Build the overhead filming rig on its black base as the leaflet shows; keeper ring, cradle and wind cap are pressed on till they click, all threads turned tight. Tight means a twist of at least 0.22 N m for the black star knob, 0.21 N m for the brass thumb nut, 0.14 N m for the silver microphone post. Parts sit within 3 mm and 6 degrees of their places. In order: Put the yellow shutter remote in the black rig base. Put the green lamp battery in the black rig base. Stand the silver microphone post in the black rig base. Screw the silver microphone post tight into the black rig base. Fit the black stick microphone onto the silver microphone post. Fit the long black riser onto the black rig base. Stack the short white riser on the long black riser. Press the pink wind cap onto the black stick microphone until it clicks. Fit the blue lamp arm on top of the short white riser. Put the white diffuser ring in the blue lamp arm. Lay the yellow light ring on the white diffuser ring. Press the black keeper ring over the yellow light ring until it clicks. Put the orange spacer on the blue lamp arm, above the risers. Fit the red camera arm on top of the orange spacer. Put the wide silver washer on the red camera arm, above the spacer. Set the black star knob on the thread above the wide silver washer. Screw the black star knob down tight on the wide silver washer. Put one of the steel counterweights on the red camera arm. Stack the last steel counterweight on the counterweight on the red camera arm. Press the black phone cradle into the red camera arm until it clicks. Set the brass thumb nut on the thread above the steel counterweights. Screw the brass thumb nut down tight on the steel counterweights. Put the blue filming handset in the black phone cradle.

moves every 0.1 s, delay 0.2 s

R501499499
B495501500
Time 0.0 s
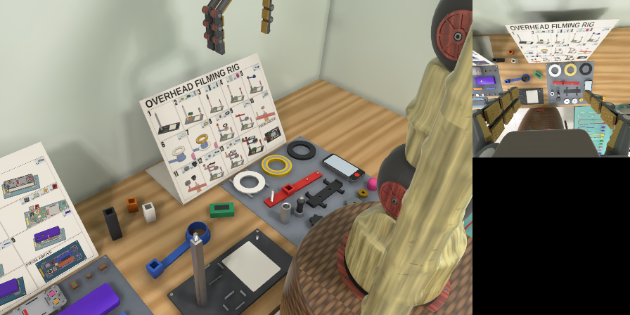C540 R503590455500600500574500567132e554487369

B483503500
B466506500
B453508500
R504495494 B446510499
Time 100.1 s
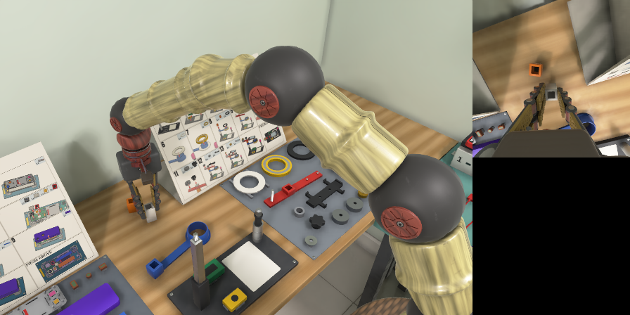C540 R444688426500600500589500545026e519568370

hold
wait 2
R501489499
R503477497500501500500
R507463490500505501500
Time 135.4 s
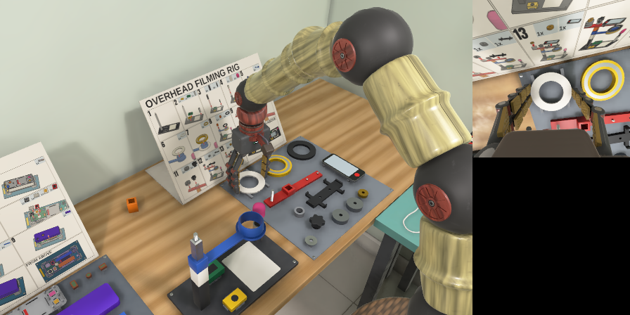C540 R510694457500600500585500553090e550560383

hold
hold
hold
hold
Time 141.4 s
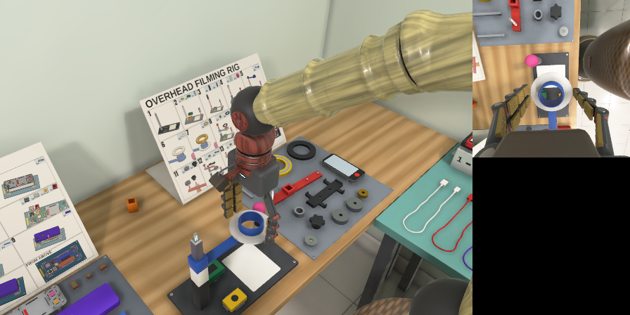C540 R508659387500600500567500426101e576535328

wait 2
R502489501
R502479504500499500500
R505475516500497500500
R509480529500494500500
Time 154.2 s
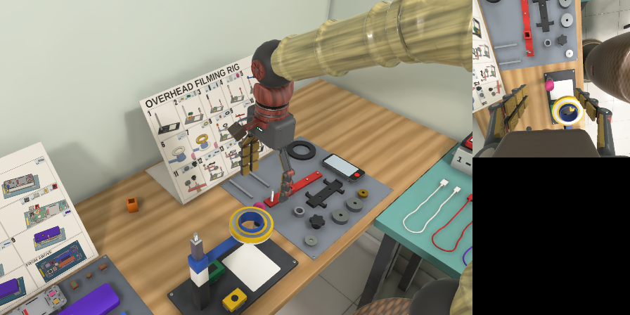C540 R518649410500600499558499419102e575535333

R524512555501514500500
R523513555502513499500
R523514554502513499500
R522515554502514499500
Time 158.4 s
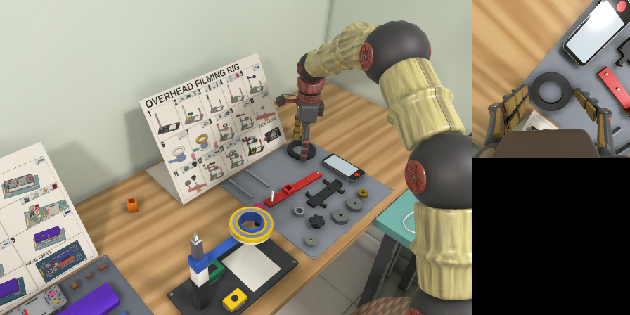C540 R553695496500600500495500400102e568573405

hold
hold
hold
hold
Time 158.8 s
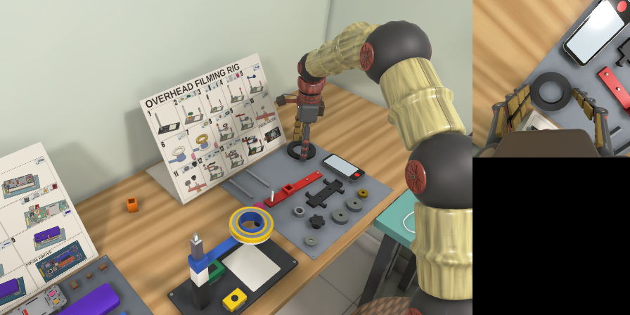C540 R553695496499600500495500400092e568573405

hold
hold
hold
hold
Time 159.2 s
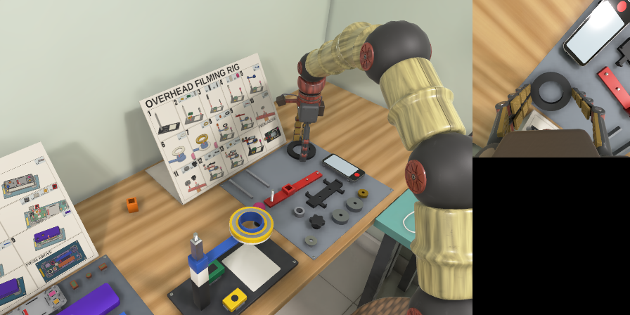C540 R553695496499600500495500400090e568573405

R499489497
R498480495
R495468486501499500500
R491464475500497500500
R486462464500495499500
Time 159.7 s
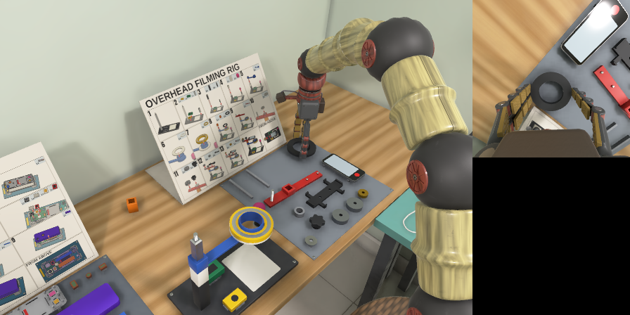C540 R552691495499600500495500400090e568571404

R484465457499493499500
R482468454499490500500
R481470452499488500500
R481472451499488500500
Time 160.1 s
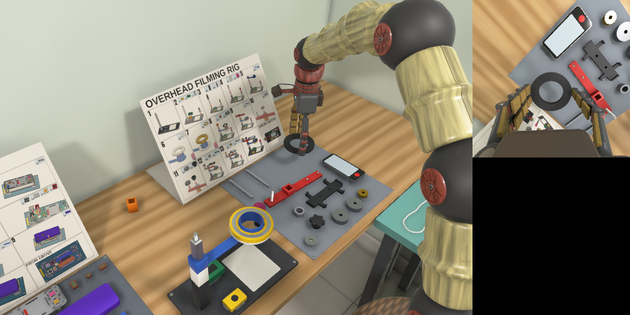C540 R547677481500600501503501400090e567559391

R481473450499488500500
R480474450498488500500
R480475450498487500500
R480476449499487500500
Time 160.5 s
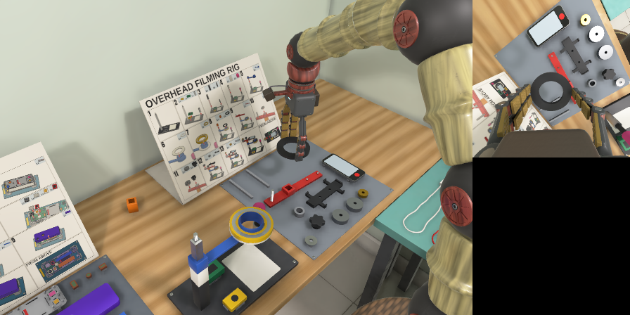C540 R539666462500600502520502402090e567548374

R480476449499488501500
R480477448499488501500
R480478448498487500500
R479480448499487500500
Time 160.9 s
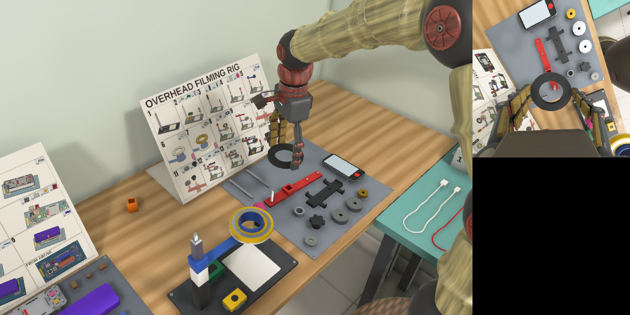C540 R531657442500600501536501407090e568541357

R479480449499488500500
R479481448499488500500
R480482448498488500500
R480484447498488501500
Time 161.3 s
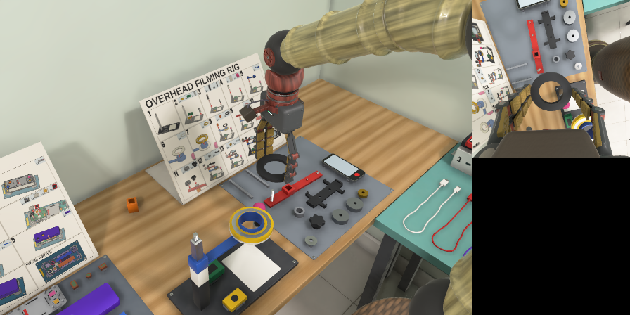C540 R524650425500600502550501413090e571536341

R480485448498490501500
R480489448499492501500
R480495450499494500500
R484505460
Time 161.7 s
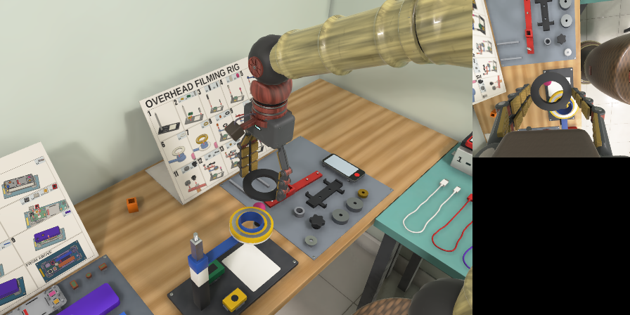C540 R515644404500600501563501422090e577534329

R490514473
R495518487
R499516495
R501509499
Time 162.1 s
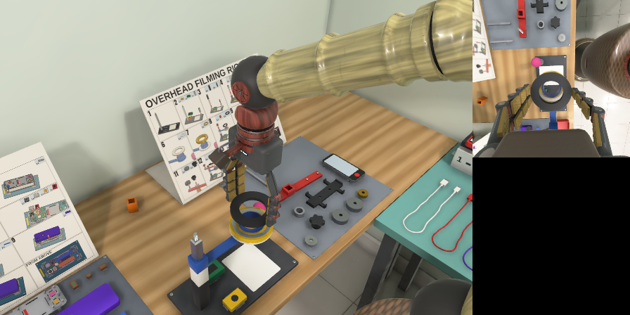C540 R508647387501600501567500426090e581534324

hold
hold
hold
hold
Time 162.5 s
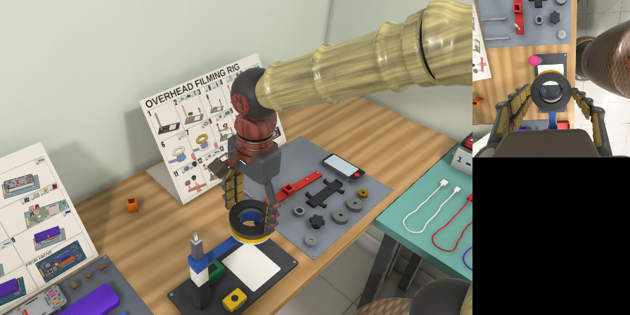C540 R508651386500600500567500426090e579534325

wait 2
R502499501
hold
R502499501
hold
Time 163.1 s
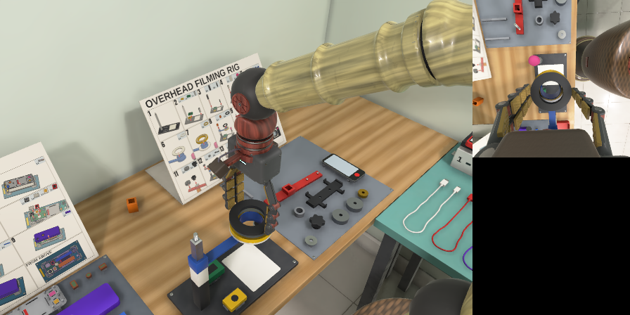C540 R508651387500600500567500426090e579534325

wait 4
R501502500
R501506501
R501508501
R501507501
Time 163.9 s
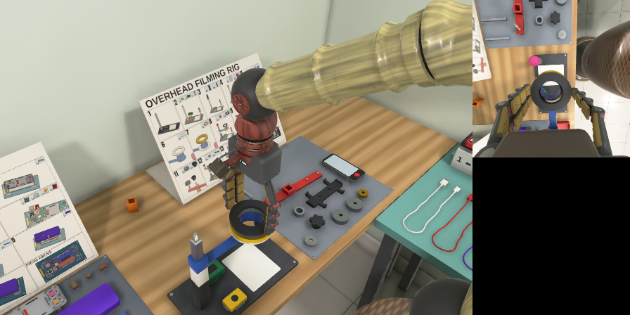C540 R508652387500600500567500426090e579534325

R502506500
R502505499
R502504500
R502506500
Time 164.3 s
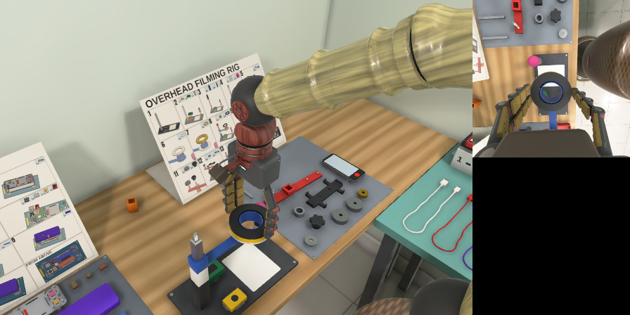C540 R508655387500600500567500426090e578535326

R501507500
R502508500
R502508500
R502506500
